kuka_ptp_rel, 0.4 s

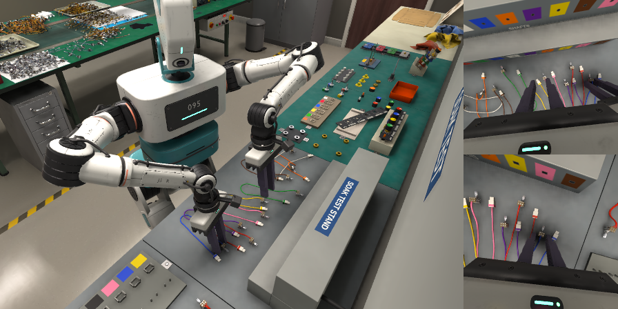R joints 116 35 -126 117 91 -57 55, 440 -140 16, 18 7 -98, 36 -93 0, 27. L joints 118 20 -107 105 104 -78 93, 440 56 122, 17 4 -98, 22 -98 0, 27. Torso joints 270. Base. Camera 851 -470 820, -57 51 -65, 66 75 2

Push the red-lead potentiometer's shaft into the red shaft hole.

R: PTP_REL {A1 1.47, A2 0.42, A3 0.42, A4 0.70, A5 1.40, A6 -0.81, A7 -0.36}
R: GRIP(27.0)
L: PTP_REL {A1 -0.04, A2 0.00, A3 -0.05, A4 0.10, A5 -0.09, A6 0.08, A7 0.10}
SET_torso({t1 0.8})
